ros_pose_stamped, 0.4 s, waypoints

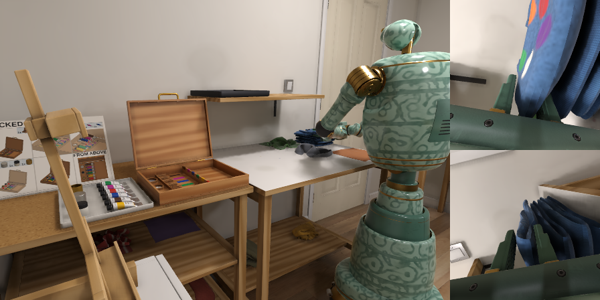R 652 -147 94, 97 18 -14, -13 -3 -99, 28. L 629 -4 92, 99 4 -14, -14 -1 -99, 28. Base. Camera -821 1215 397, 90 -36 -23, -37 -93 0
right_pose: {position: {x: 0.6520, y: -0.1468, z: 0.0942}, orientation: {x: -0.579, y: 0.482, z: -0.421, w: 0.505}}
right_gripper: {position: 0.0278}
left_pose: {position: {x: 0.6289, y: -0.0037, z: 0.0925}, orientation: {x: -0.546, y: 0.521, z: -0.455, w: 0.473}}
left_gripper: {position: 0.0279}
base: {forward: 0.0000, left: 0.0000, turn_left: 0.000}

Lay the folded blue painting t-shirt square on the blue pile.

right_pose: {position: {x: 0.6537, y: -0.1919, z: 0.1017}, orientation: {x: -0.586, y: 0.486, z: -0.414, w: 0.498}}
left_pose: {position: {x: 0.6148, y: 0.0396, z: 0.0974}, orientation: {x: -0.549, y: 0.525, z: -0.451, w: 0.469}}
base: {forward: 0.0002, left: -0.0002, turn_left: 0.000}
